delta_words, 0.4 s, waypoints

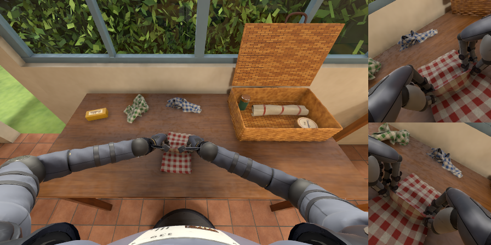R 24 671 344, -26 97 0, -7 -2 100, 0, tips 15 37 125, 21 51 126, 4 53 125, -12 47 121, -28 76 109. L -91 670 352, 25 97 -3, -20 2 -98, 1, tips 14 -37 125, 20 -51 126, 4 -54 125, -12 -47 121, -27 -49 109. Base. Head 0 52. Camera 694, 0 79 62, 100 0 0

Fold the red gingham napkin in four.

R right 1 up 27 tipaway 0 close 1t502518493i499488495m500495498r500500500l500498500 L up 28 tipright 1 close 1t502489497i500509497m500502499r500500500l500500500 B500500500
